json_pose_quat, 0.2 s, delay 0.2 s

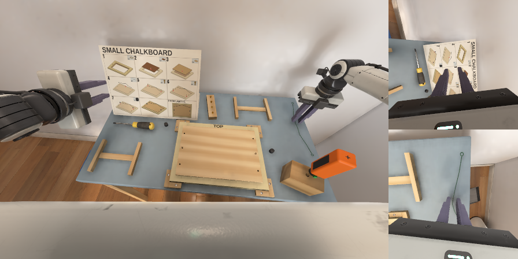R 549 -480 31, 0 0 -100, -28 -96 0, 18. L 501 296 251, 85 0 -52, 52 -1 85, 30. Base. Head 0 57. Camera 140 0 570, 55 0 -84, 0 -100 0
{"right": {"position": [0.549, -0.480, 0.031], "rotation": [0.000, 0.990, -0.141, -0.001], "gripper": 0.018}, "left": {"position": [0.501, 0.296, 0.251], "rotation": [0.346, 0.619, 0.614, 0.346], "gripper": 0.030}, "base": [0.000, 0.000, 0.000], "head": [0.002, 0.992]}

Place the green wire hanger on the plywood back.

{"right": {"position": [0.549, -0.479, 0.023], "rotation": [0.001, 0.990, -0.141, 0.000]}}
